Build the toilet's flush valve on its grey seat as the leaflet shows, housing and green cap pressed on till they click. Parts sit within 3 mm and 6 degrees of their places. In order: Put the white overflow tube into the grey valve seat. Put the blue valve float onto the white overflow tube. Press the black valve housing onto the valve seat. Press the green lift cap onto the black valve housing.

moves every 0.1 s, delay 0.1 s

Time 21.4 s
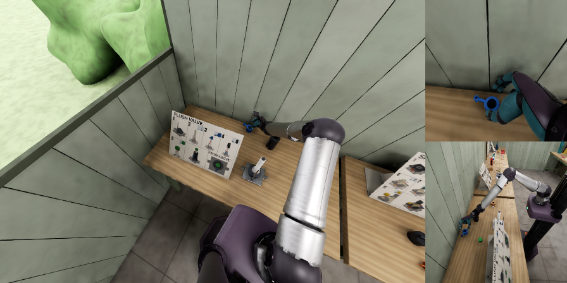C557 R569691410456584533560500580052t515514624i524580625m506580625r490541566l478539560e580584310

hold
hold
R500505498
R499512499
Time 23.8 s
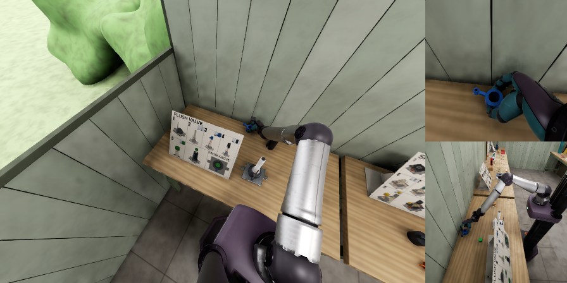C557 R567702411456584532560500580038t515520624i524573625m506573625r490541562l479539556e579592313

R501477499t501511498r500500497l500500498
R501478499l500500498
R501484498t501512498r500501497l500501498
Rm500494498l500501498
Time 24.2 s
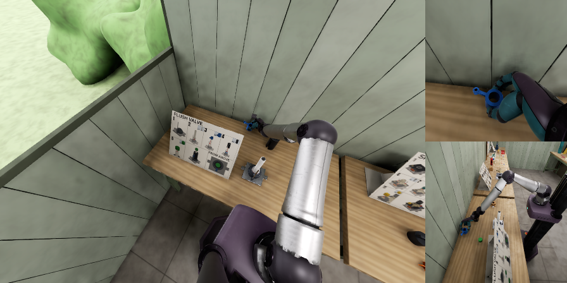C557 R567695411456584532560500580038t515520624i524573625m506573625r490540559l479540554e579587312

Ri500494499
R500498499r499501499l500501499
Rt500513498l500501499
Ri499493499r500501499
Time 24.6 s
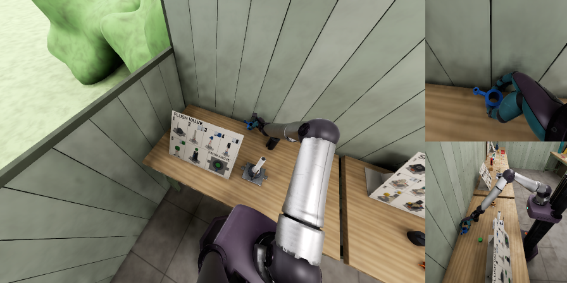C557 R568694411456584532560500580038t515520624i524572625m507573625r490542557l478541552e579586311

R500493496500498500500t500514497r500501499
R500485491500494500500t501514497m499493498
R500474484500489500500
R500465478500484500500
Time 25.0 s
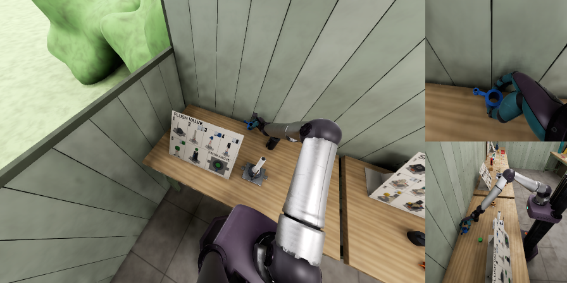C557 R568693410456584531558500582038t514520624i524572625m506573625r490543556l478541551e581585310

R500459476500481500500
R500457475500478500500
R499458474500477500500
R499459474500476500500
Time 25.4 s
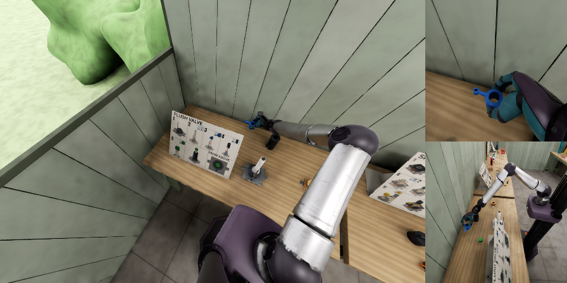C557 R567682402451584522541500591037t514520624i524572625m506573625r490543556l478541551e596581300

R499460473501476500500
R499461472501476500500
R500462470501476500500e536517466
R499464469500476500500
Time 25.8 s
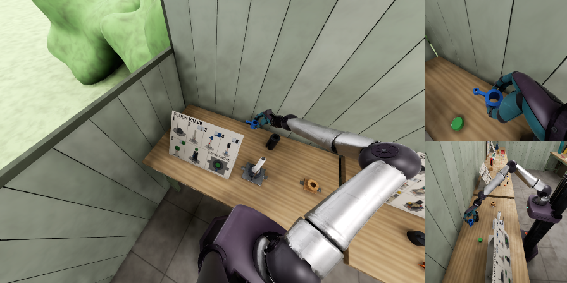C557 R566668392447585507512500599037t514520624i524572625m506573625r490543556l478541551e614584284

R498466467500476500500
R497469465500476500500
R497470464500476500500
R497471463500476501500
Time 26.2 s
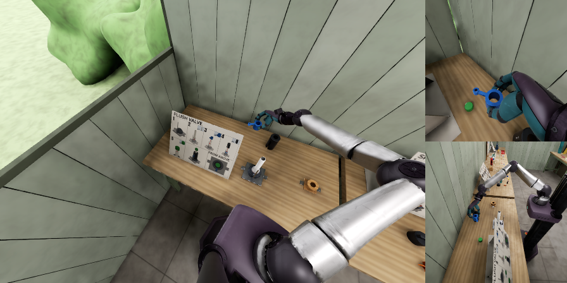C557 R566657381448585493485499599037t515520624i524572625m506573625r490543556l478541551e621586276

R497471463500476501500
R497472462500476501500
R498473462500476500500
R497475461500476500500
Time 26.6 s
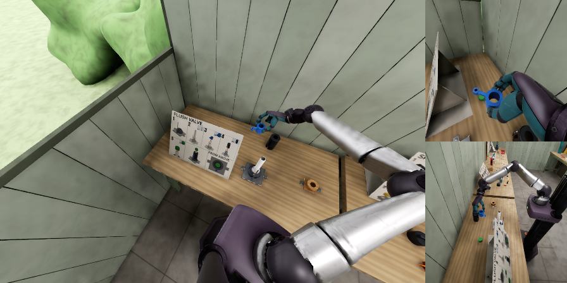C557 R565648369452585479459499591037t515520624i524572625m506573625r490543556l478541551e625587270

R497478459500476500500e505502490
R497482457500476500500e506505490
R497487456500476500500
R497492455500476500500
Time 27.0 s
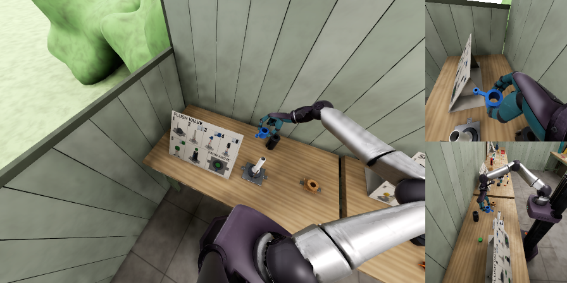C557 R565641355460586468436499577037t515520624i524572625m506573625r490543556l478541551e627587266

R497498455499476500500
R497504455499477500500
R496511458500477500500
R497518463500478500500
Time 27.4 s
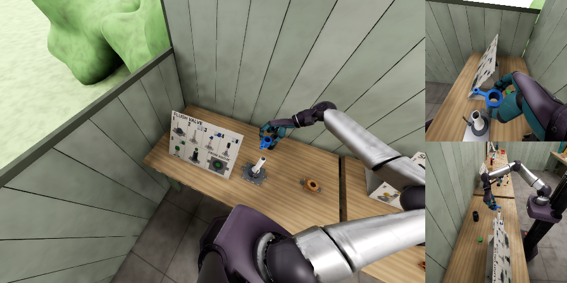C557 R565641340470586458418499557037t515520624i524572625m506573625r490543556l478541551e628589263

R497522472500482500500
R498523482500488500500
R498518490500493500500
R499511495
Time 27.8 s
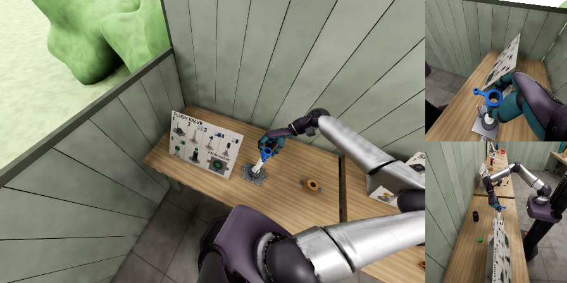C557 R565648331478586454409499541037t515520624i524572625m506573625r490543556l478541551e629592263

hold
hold
hold
R499501499499500500500
R499504499499500501500e501509503
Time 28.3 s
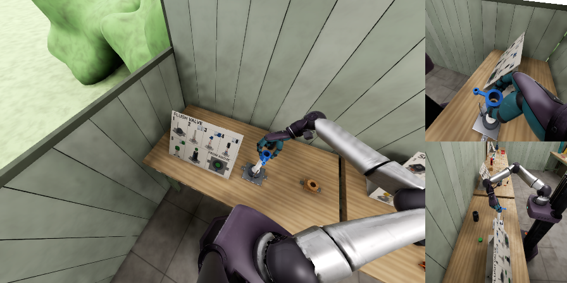C557 R565651330480586453408499538037t515520624i524572625m506573625r490543556l478541551e629593264

R499507499
R500510499
R500513499
R500517499
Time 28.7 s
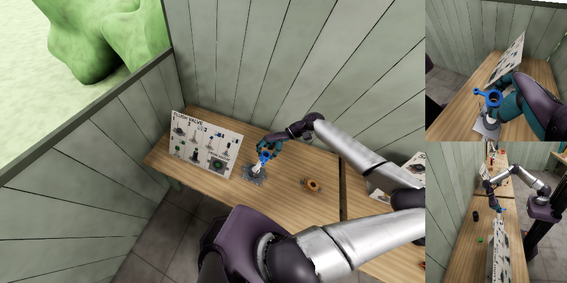C557 R564654330479585452408498538037t515520624i524572625m506573625r490543556l478541551e630596265

R499524499
R500531499
R500532499
R500529499
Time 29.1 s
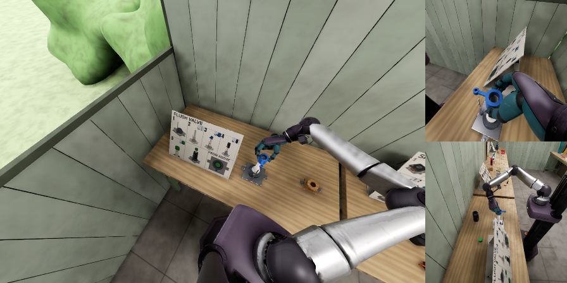C557 R564662330479585452408498538037t515520624i524572625m506573625r490543556l478541551e630601266

R499522499
R499517499
R500516499e501513502
R500519499
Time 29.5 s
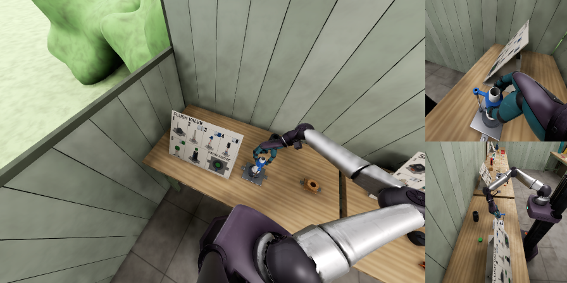C557 R564670330479585452408498538037t515520624i524572625m506573625r490543556l478541551e630604267

R500527499
R500533499
R499534499
R500531498
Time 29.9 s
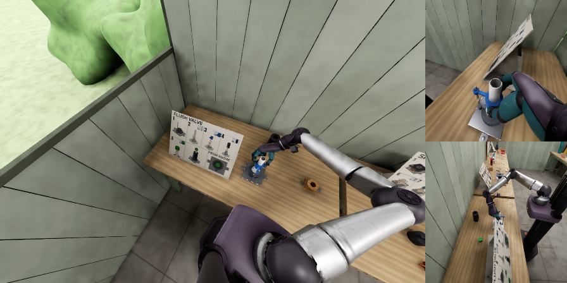C557 R564678330479585452408498538037t515520624i524572625m506573625r490543556l478541551e630609268

R500524499
R500517499
R499509499m501492497
hold
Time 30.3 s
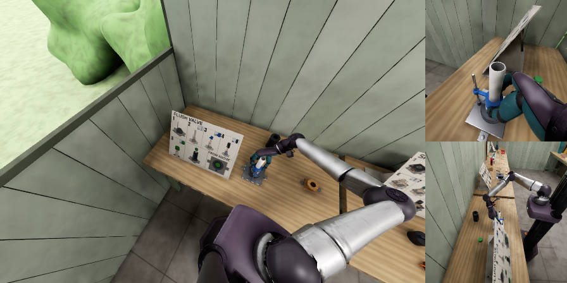C557 R564688330479585452408498538037t515520624i524572625m506573625r490543556l478541551e630614270

hold
hold
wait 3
R500500499
hold
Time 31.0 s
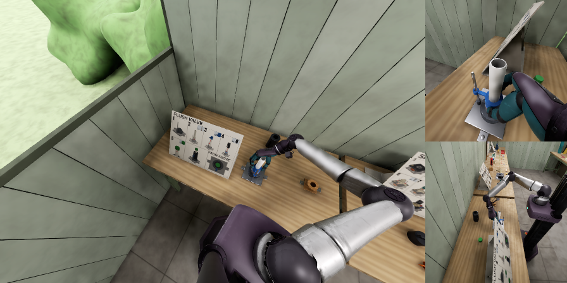C557 R564689330479585452408498538037t515520624i524572625m507572625r490543556l478541551e630614270

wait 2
Rt500507499i499496499m500496499
Rt499500500i500499500m500499500
Rt500498500i500502500m500502500
Rt500496500i500504500m500504500
Rt500495500i500507500m500506500r500499502l500499501
Rr500497503l500499504
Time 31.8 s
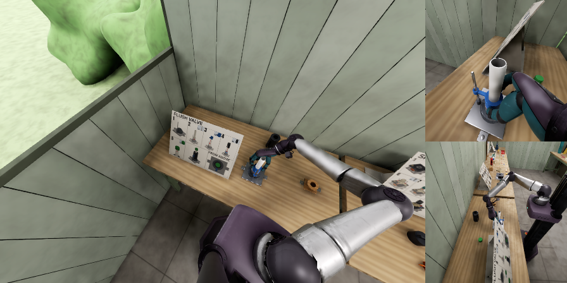C557 R564690330479585452408498538044t515516624i524575625m507575625r490543556l478541551e630615270

Rt500498500i500503500r500498506l500499503
Rm499501500r500499504l501499505
R501493502500502500500t500492500i500508500m499509500l501499504e501501498
R504484506501505499500r500500502l501499504
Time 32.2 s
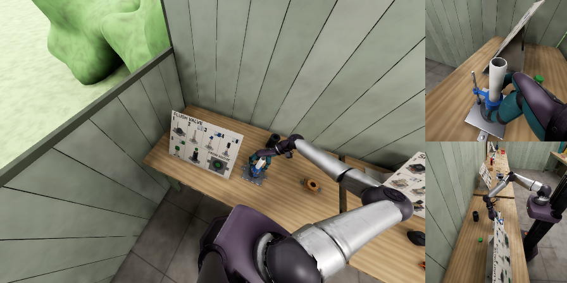C557 R564690330479585452408498538051t515513624i524580626m506579625r490540562l478540556e630615270

R508472513502510499500r500500502l500500502
R512460520504515498500r500500502l500500502
R514454526504519498500r500500502
R516451528504521497500r500500502e503470484
